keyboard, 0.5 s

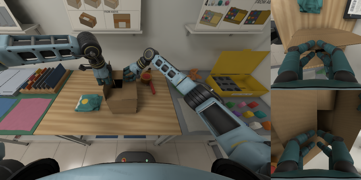R -64 427 441, -68 74 -2, -74 -68 -2, 3, tips 19 -10 131, 19 10 131, -19 10 131, -19 -10 131. L -157 365 352, -1 98 20, -2 -20 98, 3, tips 19 10 131, 19 -10 131, -19 -10 131, -19 10 131. Base. Head 0 52. Camera 639, 0 78 62, 100 0 0

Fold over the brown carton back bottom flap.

R> z6 L> d12 f1 w1 z2
